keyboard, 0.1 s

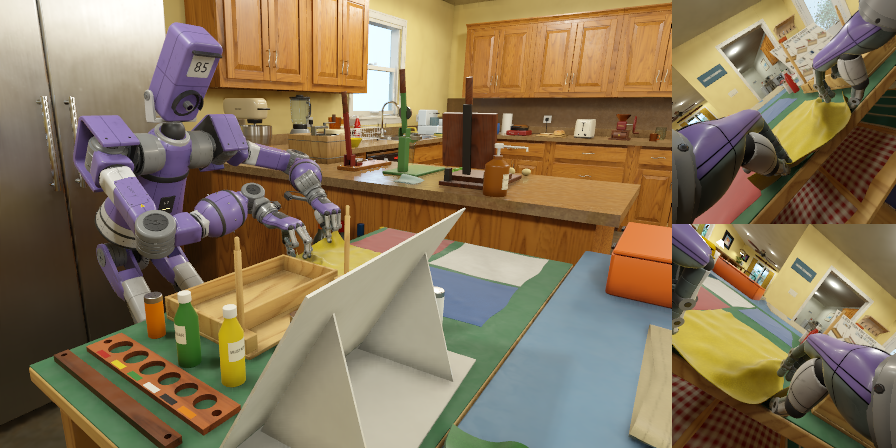R -95 399 1156, 31 92 -24, 72 -39 -57, 33, tips 15 23 124, 23 70 126, 6 71 125, -10 40 66. L -16 395 1297, 18 94 -29, -50 34 80, 0, tips 9 -41 125, 18 -47 124, 6 -45 63, -10 -43 55. Base. Camera 424, 0 26 97, 100 -1 0

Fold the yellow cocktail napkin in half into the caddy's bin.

R> a1 f1 w1 i1 j1 x8 thumb 0 1 0 index 0 -2 0 middle 0 -2 0
